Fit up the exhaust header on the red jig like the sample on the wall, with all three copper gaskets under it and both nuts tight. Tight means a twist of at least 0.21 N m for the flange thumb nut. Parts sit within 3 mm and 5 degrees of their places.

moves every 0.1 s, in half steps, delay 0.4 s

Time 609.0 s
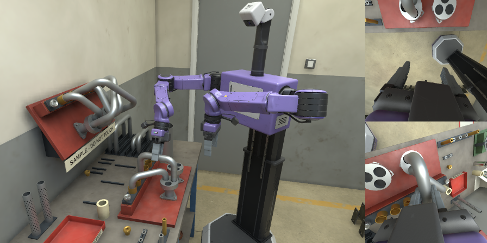C521 R474637481488591461473459413027e478575586 L532624480500600500538500592081e599556431

R500512500
R502512501
R502512501
R502512501
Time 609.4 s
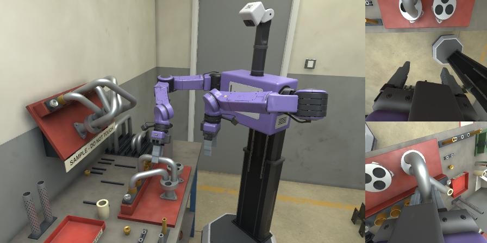C521 R474640481488591461473459413027e478576586 L532624480500600500538500592081e599556431

R500510500
hold
hold
hold
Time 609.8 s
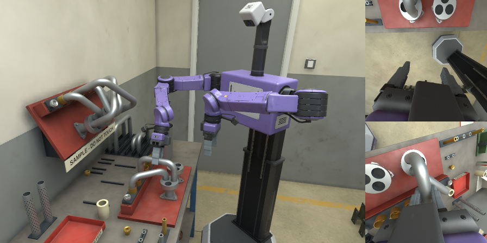C521 R474642482488591461473459413027e478577586 L532624480500600500538500592081e599556431

R500500500
hold
hold
hold
hold
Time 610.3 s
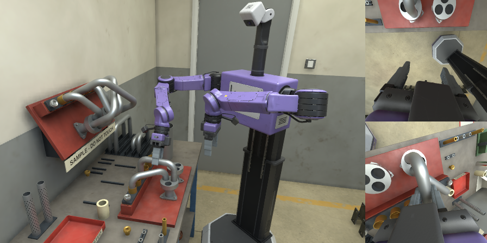C521 R475642482487591460473458413027e478577586 L533623481500600500538500592081e599556431

hold
R500500500500500500515
R501500498500500500509
hold
R500500500
hold
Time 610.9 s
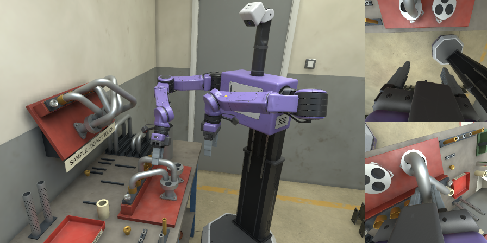C521 R474642482488591460473458413027e478577586 L532624480500600500538500592081e599556431

hold
R503476511
R507456520
R507448524
R505456528501502498500
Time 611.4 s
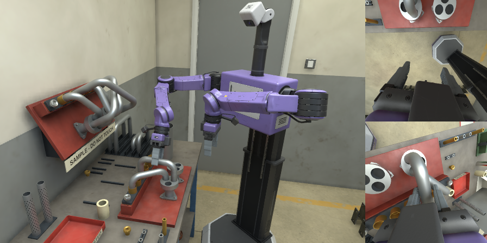C521 R474642481488591460473458413036e478577586 L532624480500600500538500592081e599556431

R491468545502504496500
R475478566504510493496e499490564
R461486591505520487500e501498581
R453492606505530482500
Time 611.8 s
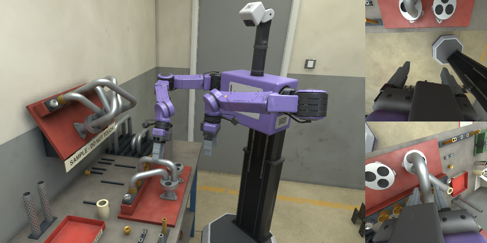C521 R475637484487591460473458413036e478574588 L532624480500600500538500592081e599556431

R450498616508538477500
R449504621511540476500
R449506618511542476500
R449508618513542477500e520504580
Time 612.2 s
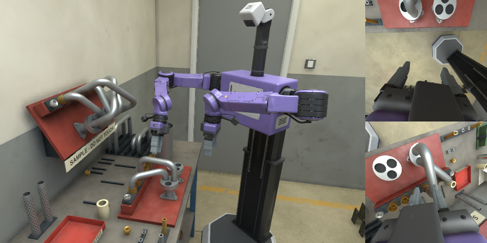C521 R472633494489592462466461415032e478572597 L532624480500600500538500592081e599556431

R449510618513544477500
R449514621513544477500
R451516622513546480500
R452518620513546480500
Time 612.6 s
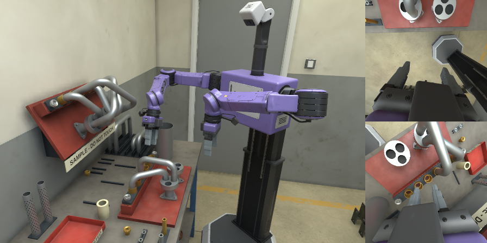C521 R464633513493595468444470423032e480571611 L532624480500600500538500592081e599555431

R452520620512546482500
R452522620514546483500
R454522621513546484500
R454524621515546485500
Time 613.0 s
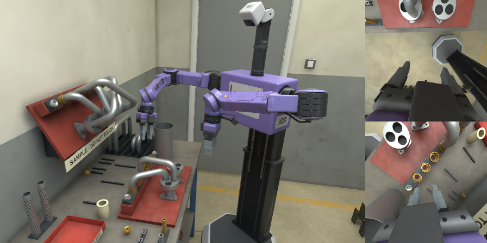C521 R456635531497597476424482437032e484572623 L532624480500600500538500592081e599556431

R453522623514546487500
R455524623514546487500
R455524623515548490500
R457524623515548490500
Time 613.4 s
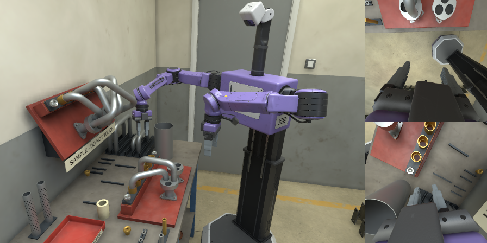C521 R450638548501598482411492455032e488572631 L532624480500600500538500592081e599556431

R456524622516548493500
R456524622516546493500
R455528623515544494500
R456530622515542494500
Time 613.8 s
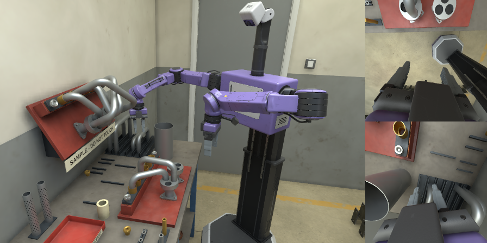C521 R442642569504599489402502481032e492573638 L532624480500600500538500592081e599556431

R463532608511532497500
R471528587508520498500
R482520554
R489512528
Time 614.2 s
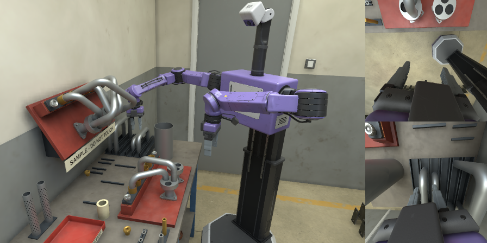C521 R436646586506600495400506504032e495574642 L532624480500600500538500592081e599556431

hold
hold
hold
hold
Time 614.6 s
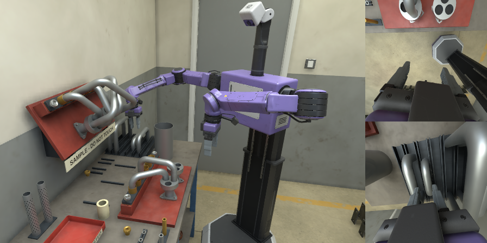C521 R430650601508600498402508518032e497575643 L532624481500600500538500592081e599556431

hold
R503518499
R503536499
R504552500
R504558502
R504560502e496512491
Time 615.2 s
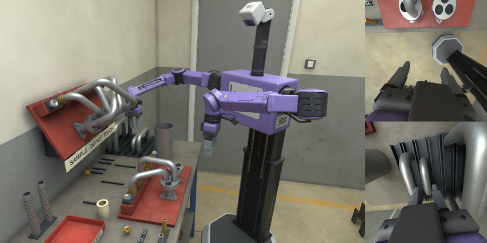C521 R430651602507600499402507518032e497575643 L532624480500600500538500592081e599556431

R504560502499502502500e494512490
R504558500e494514490
R504554500
R504540500
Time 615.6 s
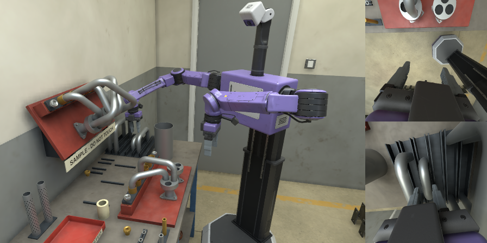C521 R430659602507600499402508518032e495576642 L532624480500600500538500592081e599556431

R502522501
hold
hold
hold
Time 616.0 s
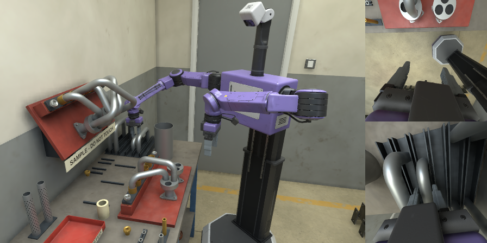C521 R431667602507600499402507519032e494578640 L532623480500600500538500592081e599556431

R500500500500500500468
hold
hold
hold
